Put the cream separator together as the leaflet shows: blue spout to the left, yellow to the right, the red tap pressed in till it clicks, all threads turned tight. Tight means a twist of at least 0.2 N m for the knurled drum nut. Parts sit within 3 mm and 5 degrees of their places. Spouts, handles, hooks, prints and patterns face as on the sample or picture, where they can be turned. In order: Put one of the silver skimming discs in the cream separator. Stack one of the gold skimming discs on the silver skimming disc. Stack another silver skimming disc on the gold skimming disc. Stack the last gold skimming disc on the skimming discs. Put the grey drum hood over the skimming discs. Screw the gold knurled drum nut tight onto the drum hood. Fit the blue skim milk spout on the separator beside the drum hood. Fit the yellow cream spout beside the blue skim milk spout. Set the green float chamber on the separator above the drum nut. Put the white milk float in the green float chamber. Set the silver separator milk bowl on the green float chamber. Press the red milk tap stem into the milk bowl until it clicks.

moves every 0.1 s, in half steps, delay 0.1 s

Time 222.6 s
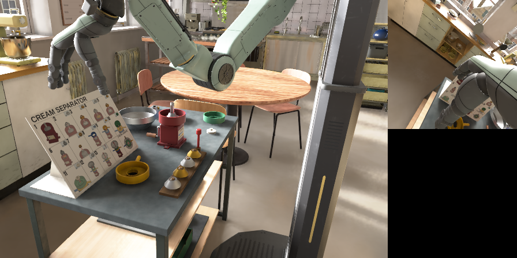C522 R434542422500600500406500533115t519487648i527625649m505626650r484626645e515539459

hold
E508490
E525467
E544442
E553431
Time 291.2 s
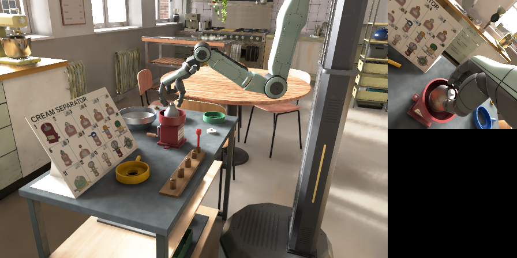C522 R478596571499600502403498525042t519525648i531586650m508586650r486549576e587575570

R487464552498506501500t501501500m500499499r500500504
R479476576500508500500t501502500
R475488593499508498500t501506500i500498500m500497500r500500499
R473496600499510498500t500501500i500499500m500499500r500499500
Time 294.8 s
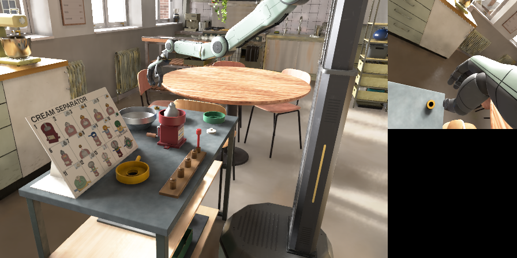C522 R445610694500600500422500562038t519528648i531585650m508585649r486548580e536544623

R500544500e500540500
R500538500e500542500
R500540500e500542500
R500540500e500542500
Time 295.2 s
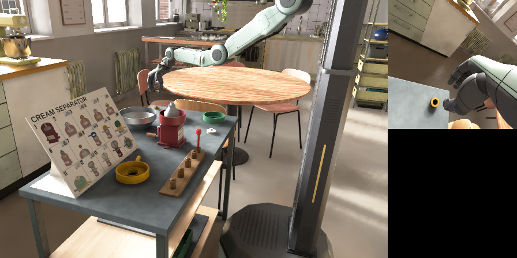C522 R445619694500600500422500562038t519528648i531585650m508585649r486548580e536551623

R500540500e500542500
R500542500e500542500
R500542500e500542500
R500536500e502544499
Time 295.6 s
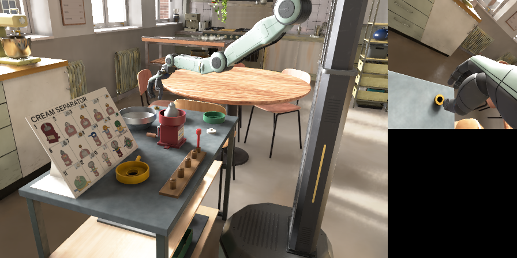C522 R445628695500600500422500562038t519528648i531585650m508585649r486548580e536560623

R500526500e502544499
R500512500
R500502500
hold
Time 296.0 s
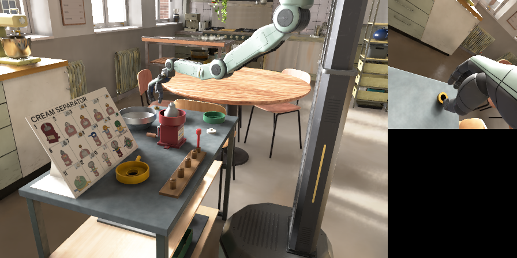C522 R445633695500600500422500562038t519528648i531585650m508585649r486548580e536568623

hold
hold
R501514497
R505524496
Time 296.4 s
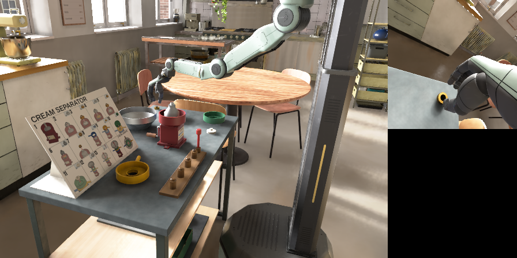C522 R445634694500600500422500562038t519528648i531585650m508585649r486548580e536568623

R505532496
R502532499500502500500
R500528500
R500522500
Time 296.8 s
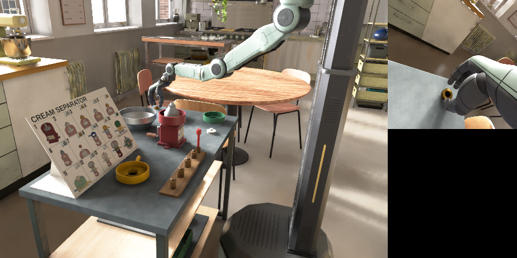C522 R446641694500600500422500563038t519528648i531585650m508585649r486548580e536567623

R502514499
R500508500t500501500i500499500m500499500
Rt500504500i500496500m500496500
hold
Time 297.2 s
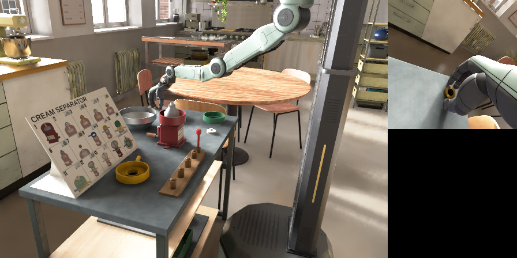C522 R446643694500600500422500563035t519529648i531583650m508583649r486548580e535567624

R500500500t500504500i500496500m500496500
Rt500503500i500496500m500496500
Rt500503500i500496500m500496500
Rt500503500i500496500m500496500
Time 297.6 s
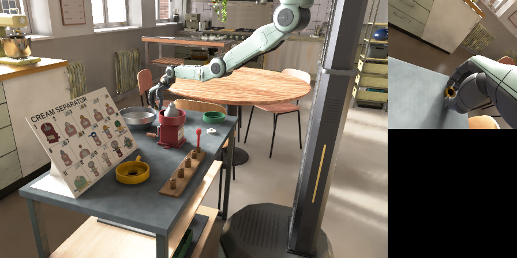C522 R446643694500600500422500563026t519533648i531578650m508578650r486548580e536567624

Rt500499500i500496500m500501500
Ri500495500m500501500
Rt500502500i499500500m500499500
Rt501508499i500500499m500496499r500500498
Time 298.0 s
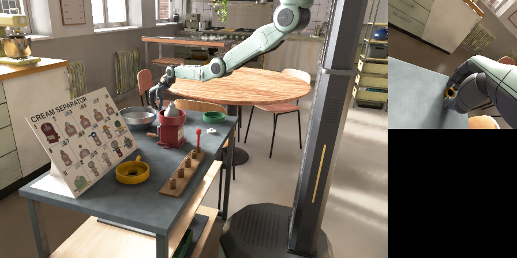C522 R446643694500600500422500563025t519532649i531575650m508578650r486548580e536567624

Rt501507499m500497499r500500496
R500492500i500498499e500492500
R500474500m500497499r500500496e500476500
R500458500t500506499i499497500m500496499r500500497e502464499
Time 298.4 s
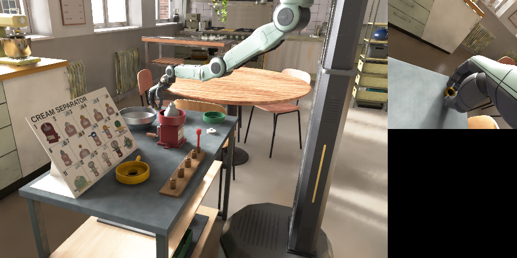C522 R446640694500600500422500563023t520534649i531576649m508578650r486548575e536565624

R500448500r500500497e502462499
R499452498t500507498i499496499m500496499r500501497e502464499
R500460500t500508498m500495499r500501497e502464499
R500464500i500496499r500501497e502464499
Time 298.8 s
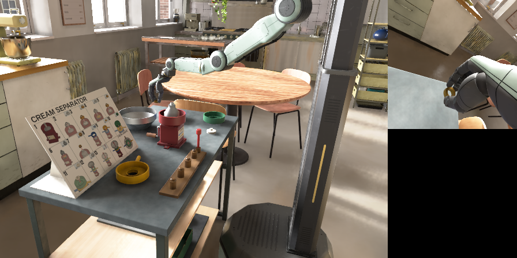C522 R446631694500600500422500563023t520535649i530575650m508577650r486549572e536559623

R500464500e500462500
R500472500r500501498e499458503
R500486500e499468503
Rm500495498r500501498e501486502
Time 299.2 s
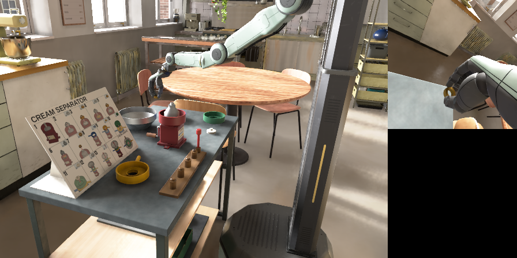C522 R446624694500600500422500563022t520535649i531575650m508577650r486550569e536548624

Rt501509498r500501499
hold
hold
R505484483500492500500
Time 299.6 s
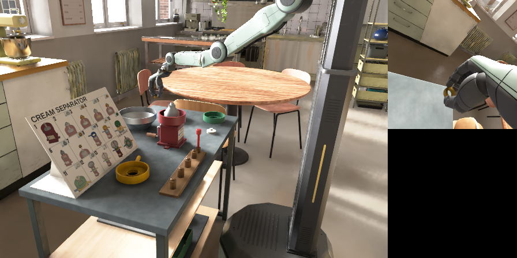C522 R446624694500600500422500563022t520535649i531575650m508577650r486551568e535548624

R509472467500486500500
R514470450500480500500t500510498i499496499m499494498
R517472436500476500500
R521474424498474501500
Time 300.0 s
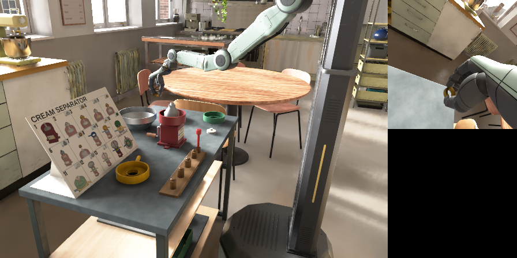C522 R448618684500600501414499551022t520535649i531575650m508577650r486551568e542560617

R523474413497470499500
R525472401499466498500
R527472394499464498500
R529472393497464499500
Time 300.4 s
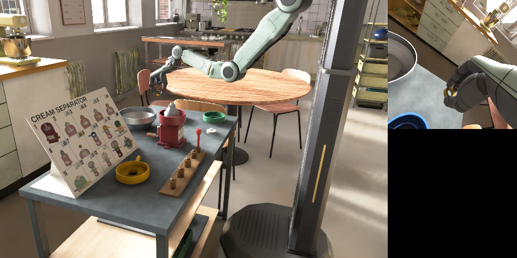C522 R453612663500600501404499529022t520535649i531575650m508577650r486551568e551571606

R530472395497464499500
R527474394497464499500
R527474394497464499500
R529472393497464499500
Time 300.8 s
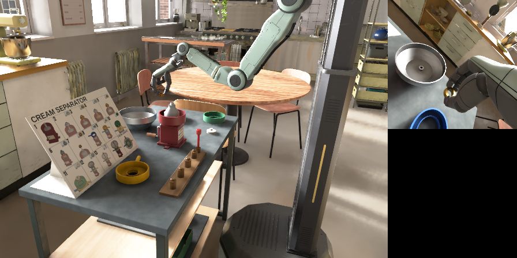C522 R460606640499600501400499503022t520535649i531575650m508577650r486551568e558577598

R529472393497464497500
R527472394497462497500
R527472394497462499500
R527472394497464499500
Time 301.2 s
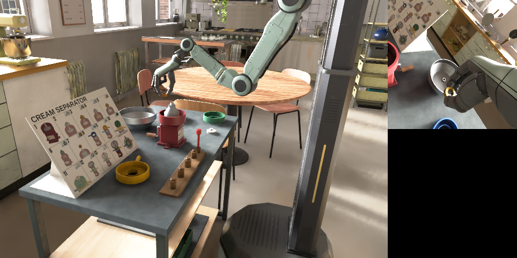C522 R466599617499600501403499476022t520535649i531575650m508577650r486551568e561581591

R529472393497464499500
R529472393497464499500
R527472394499464498500
R527472394499464498500
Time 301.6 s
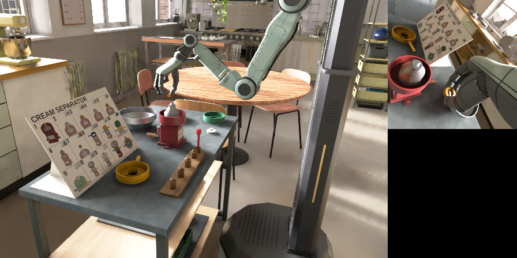C522 R472593594499600501413500451022t520535649i531575650m508577650r486551568e563582585

R528476396497464497500
R525480401497466497500
R520492420497472499500
R515506448497480499500
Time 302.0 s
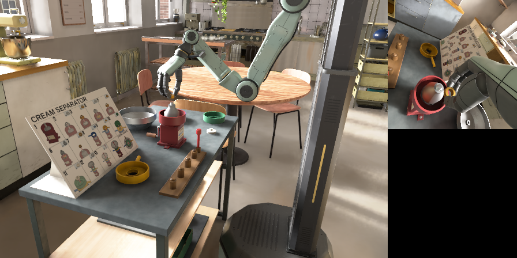C522 R477589574499600501427500431022t520535649i531575650m508577650r486551568e563583580

R507510474497490499500
R501506491
hold
hold
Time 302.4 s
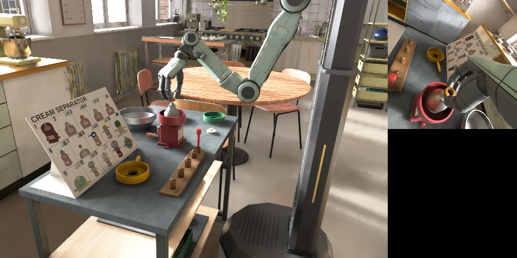C522 R478591570500600500430500428022t520535649i531575650m508577650r486551568e564583579

R500502500
R500508500503500501500
R501512502
R503514501
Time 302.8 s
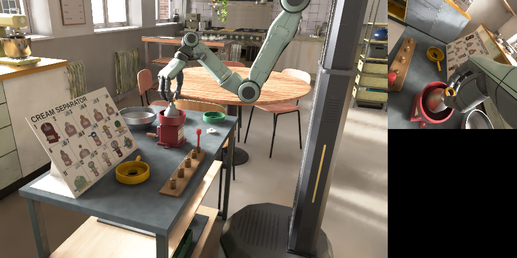C522 R478592570499600501430500428022t520535649i531575650m508577650r486551568e565584578

R500512500
R500510500501502502500
R500506500501520502500
R499502498500542500500
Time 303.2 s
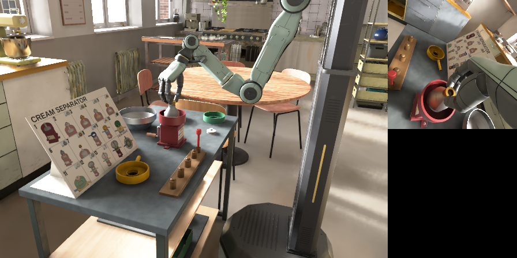C522 R478594570499600501426500433022t519535649i531575650m508576650r486551568e568585577

R499502498500562500500
R500502500501576502500
R500502500501580502500
R500502500501580502500
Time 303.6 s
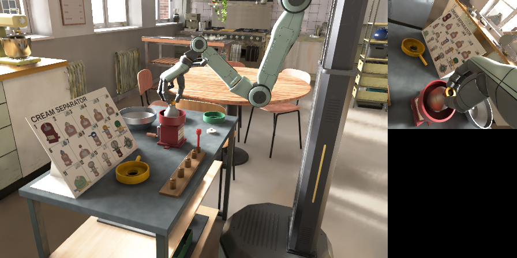C522 R478594570499600501402500479022t519535649i531575650m508576650r486551568e577587573

R500502500499578503500
R500502500499570503500
R499502498500558500500m500495498
R496504501499536498500t500504499i500499500m500498499
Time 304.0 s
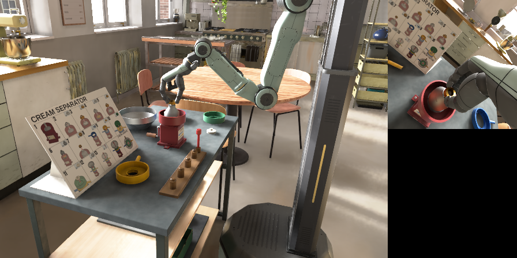C522 R478594570499600501404498527022t519535649i531575650m508577650r486551568e579588570

R492506503499514498500t500499500i500501500m500499500
R483506495499498498500m500501500
R471506485499486498500t501500500
R462504484500482500500i500502500m500502500
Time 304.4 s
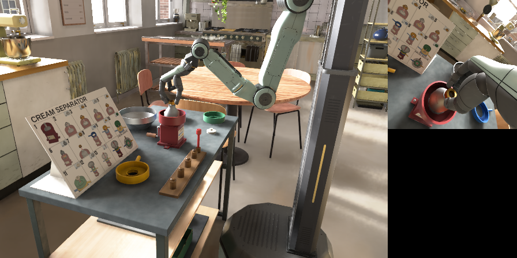C522 R475595569500600500406500533030t518527650i531576650m508577650r486551568e575587569

R460502491501482502500t501504499i500503500m500503500
R463502505500482500500t499502499i500506500m500506500r500499502
R468500516498480501500i500506500r500498506
R482500526498480501500t497500499r500499506
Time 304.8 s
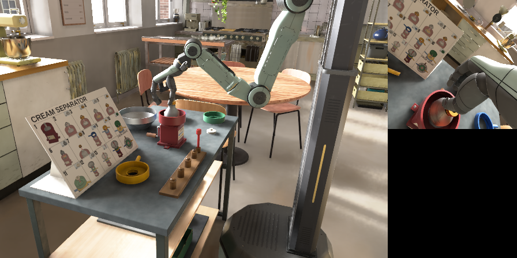C522 R468596568501600500403501522034t522528649i531580650m508582650r486551569e571586569

R493500532501480502500r500499507
R508500533501480502500t492498499i500501500r500499506
R521502528500480500500t492495500
R532504518500480500500t493491501r500500502
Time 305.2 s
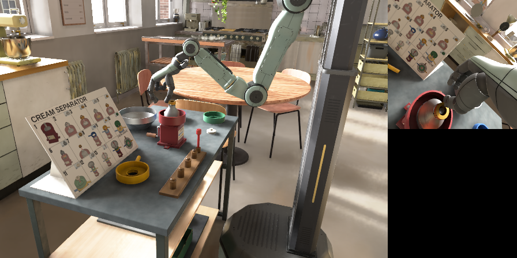C522 R467595574500600500400500509028t520536647i531583650m508583650r487549578e569585571

R537504503500480500500t497490502r500500501
R536502487500480500500t500491502
R527500475500482500500t502494501
R516500468500482500500t503496501
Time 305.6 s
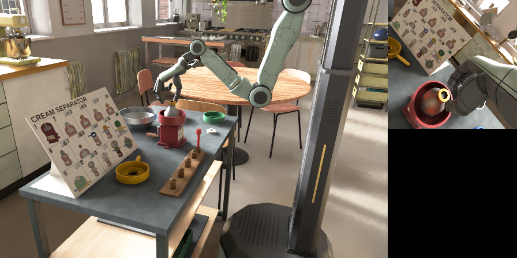C522 R475596573499600500400499493040t514525649i531584650m508583650r487549579e576587572

R506502464500482500500t504499501
R493500464500482500500t504502500
R482500468499484498500t503504500
R473500480499484498500t502506499
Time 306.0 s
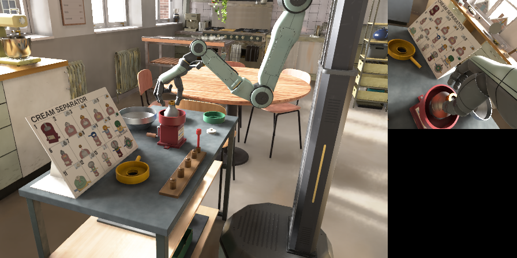C522 R474596565500600500402500480042t519523649i531584650m508583650r487549579e574587572

R467500491500482500500t501507499
R468500505500482500500t499507499
R473500519498482501500t497506499
R483500530499482503500t495503499
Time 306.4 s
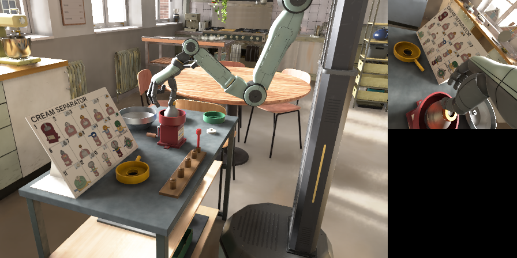C522 R469596564500600500405500468034t524530648i531584650m508583650r487549579e568585572

R495500534500482500500t494499500
R512502532500482500500t494496501
R525502527500482500500t496493502
R533502515500482500500t498491502
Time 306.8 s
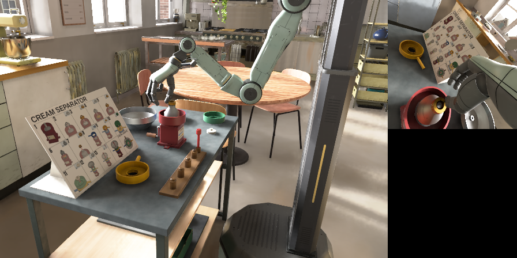C522 R469596571500600500411500454030t516535648i531584650m508583650r487549579e565584576

R537502503500482500500t501491501
R536502489500484500500t503492501
R531502476499484498500t505495501
R520500467499482498500t505498501
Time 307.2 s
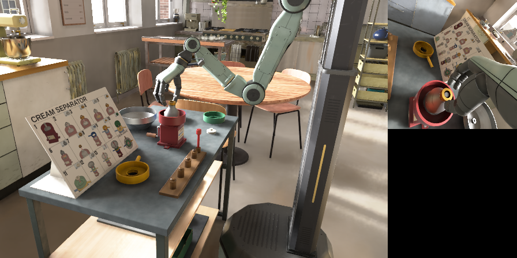C522 R476596569499600500418499443041t516524649i531584650m508583650r487549579e569585576

R508502463500482500500t505501500
R494500466500482500500t504503500
R483500470500484500500t503505499
R472500483500484500500t501506499
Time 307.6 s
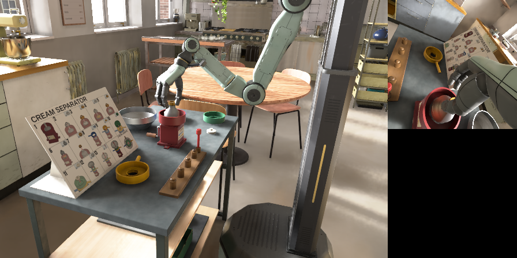C522 R476596562500600500426500432042t522523650i531584650m508583650r487549579e567585575

R467500493500482500500t499506499
R470500507500482500500t495505499
R474500522500482500500t493502499
R486502531500482500500t492499500
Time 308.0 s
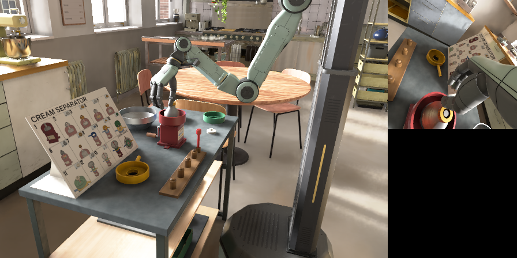C522 R470596562500600500436500423030t524534647i531584650m508583650r487549579e559582577

R499502537500482500500t493495501
R514502533500482500500t495492502
R527502526498482501500t498491502
R535502521500484500500t501492501
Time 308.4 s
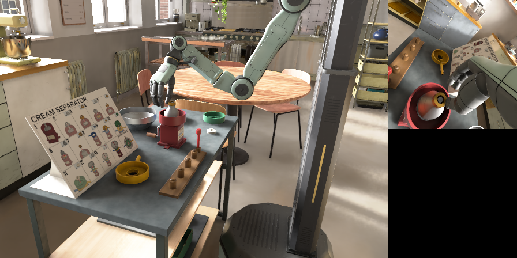C522 R472596568499600500447499415034t514530648i531584650m508583650r487549579e557581580

R542500514500484500500t503494501
R533500507499488498500t504497500
Rt503502500
Rt502503500
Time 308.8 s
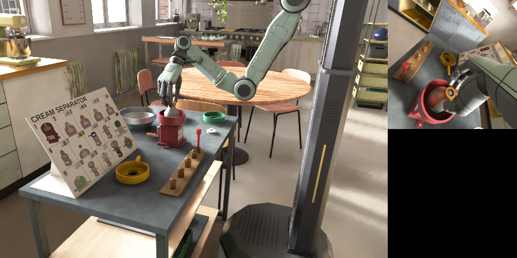C522 R478596570500600500455500411039t518525649i531584650m508583650r487549579e560582581

Rt501503500
R500500500
R499498498
R498498494
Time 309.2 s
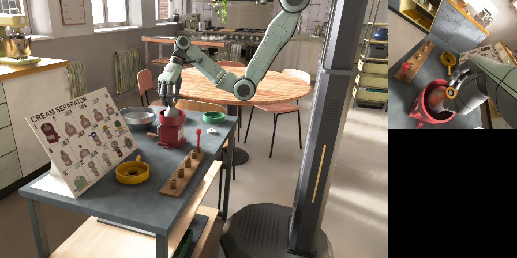C522 R478596570500600500455500411037t519528649i531584650m508583650r487549579e559581580

R503500486
R512500474
R511500466t501502500
R503500463
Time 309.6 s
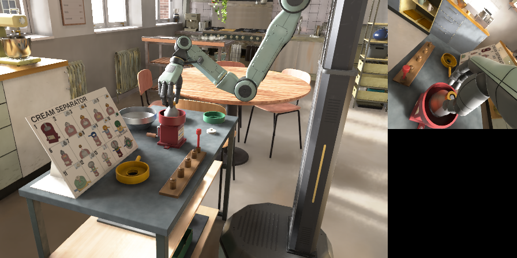C522 R480596565500600500454500411041t519524649i531584650m508583650r487549579e561582579

R490502467t501507499
R477502472t499508499
R468500484t497508498
R464500496t494505499
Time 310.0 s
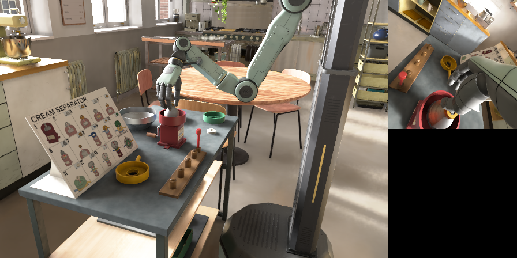C522 R476596559500600500454500411033t524531648i531584650m508583650r487549579e559582577

R466500511t493501499
R472500523t494498500
R482500532t495495501
R494502536t497494501
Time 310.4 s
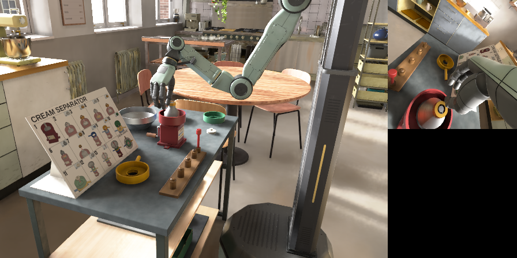C522 R470596563500600500454500411029t517535647i531584650m508583650r487549579e554579579

R510502533t499493501
R523502528t501492501
R533500520t502494501
R540500515t504494502
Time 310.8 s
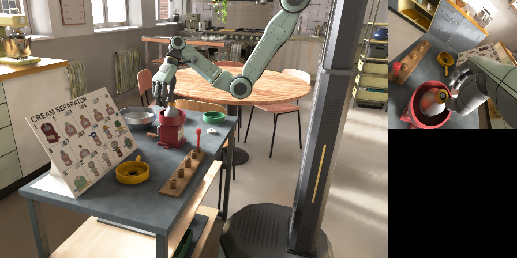C522 R474597569500600500455500411036t515528648i531584650m508583650r487549579e557580581

R531500508t505497501
Rt503500500
Rt501503500
R498500501
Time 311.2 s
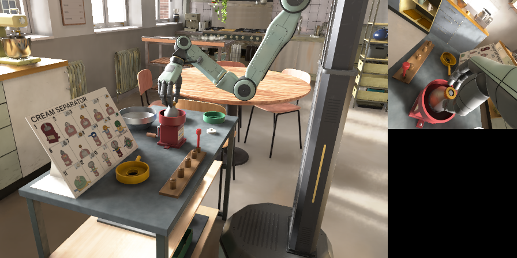C522 R478597570500600500454500411038t519526649i531584650m508583650r487549579e560581580

Rt500502500m500499500
Rt500504500i500496500m500496500
R500496500t500506500m500495500
R500496500t500506500i500495500m501495500
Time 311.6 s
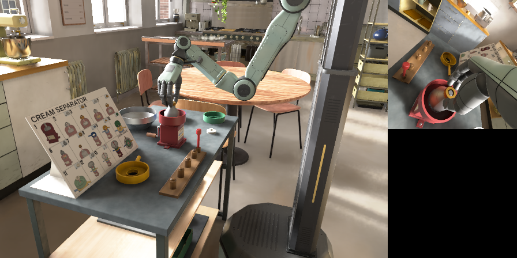C522 R478596570500600500454500411030t519531649i531581650m508580650r487549579e559581581

Rt500506500i500495500m501495500
Rt500501499i500495500m500495500
Ri500495500m500494500
R499500498500508500500t500506499i500499500m500498499
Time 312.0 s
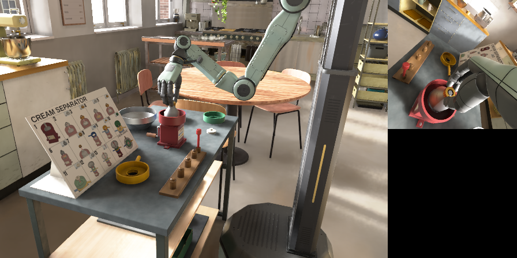C522 R478596570500600500454500411024t519532649i531576650m508575651r487549579e559581581

R500500500500518500500t502522494i499493497m499492496r500500498
R501500502500534500500t504537487i498487495m499486493r500500496
R500500500501548502500t506543482i497483493m499482491
R499500498501556502500t506541483r500500497
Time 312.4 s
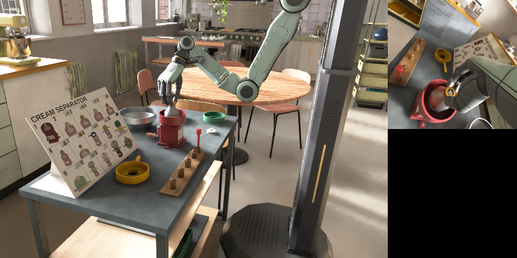C522 R478596570500600500434500425020t516536648i531574649m508575650r487549576e565584579

R497500499500558500500t509540483r500500497
R497500499502558499500i497483494m498481491r500500497
R496500500502558499500t514540484r500501497
R496498501500558500500t516540484r500501497
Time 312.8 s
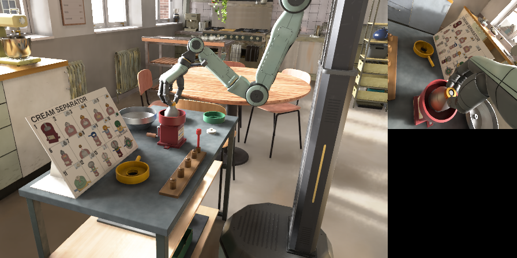C522 R478596570500600500409500459018t510536648i531572649m507575650r487549572e574587575

R496498501500558500500t519540484i497486495r500501497
R496498501503542501500
R497498503503520501500t522540483m500480490r500501498
hold
